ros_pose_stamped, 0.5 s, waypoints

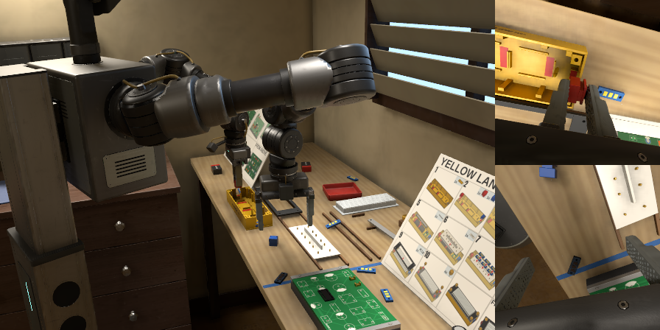R 370 -302 880, 0 0 -100, 84 -55 0, 110. L 531 115 834, 0 0 -100, 38 93 0, 20. Base. Camera -365 -1154 1415, 56 76 -32, 79 -61 -6
right_pose: {position: {x: 0.3699, y: -0.3017, z: 0.8804}, orientation: {x: -0.879, y: -0.476, z: -0.001, w: 0.000}}
right_gripper: {position: 0.1100}
left_pose: {position: {x: 0.5307, y: 0.1155, z: 0.8343}, orientation: {x: -0.192, y: -0.981, z: -0.001, w: 0.001}}
left_gripper: {position: 0.0204}
base: {forward: 0.0000, left: 0.0000, turn_left: 0.000}

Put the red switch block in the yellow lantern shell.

right_pose: {position: {x: 0.3698, y: -0.3017, z: 0.8805}, orientation: {x: -0.879, y: -0.477, z: -0.001, w: 0.000}}
left_pose: {position: {x: 0.5290, y: 0.1148, z: 0.8284}, orientation: {x: -0.192, y: -0.981, z: -0.001, w: 0.001}}
left_gripper: {position: 0.0005}
base: {forward: -0.0003, left: 0.0000, turn_left: 0.000}
